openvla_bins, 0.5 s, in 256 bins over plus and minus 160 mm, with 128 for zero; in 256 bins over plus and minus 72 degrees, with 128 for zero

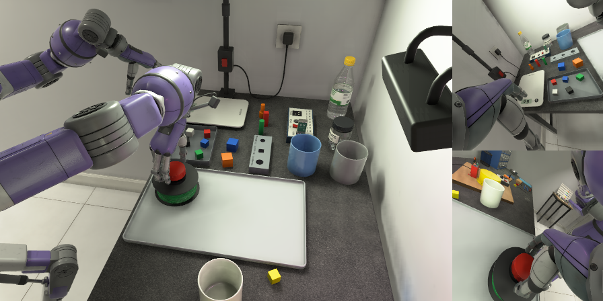R -133 45 817, 0 76 65, -45 58 -68, 67, tips 15 5 124, 23 87 125, 6 87 125, -10 40 66. L -242 -193 991, 0 76 65, -94 23 -27, 96, tips 15 12 123, 21 -106 124, 4 -106 125, -13 -107 122. Base. Camera 649, 0 -76 -65

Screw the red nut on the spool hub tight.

129 128 128 128 49 60 177 128 128 128 128 128 128 128 128 128 128 128 128 128 128 128 128 128 128 255 128 128 128 128 128 128 128 128 128 128 128 128 128 128 128
